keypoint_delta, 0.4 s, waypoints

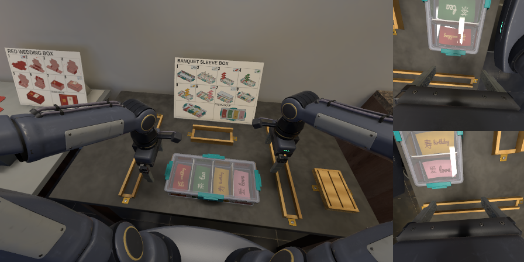R 265 513 333, 0 100 0, 11 0 99, 110. L -141 513 300, 1 100 0, -12 1 -99, 110. Base. Camera 655, 0 76 65, 100 0 0

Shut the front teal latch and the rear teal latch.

done
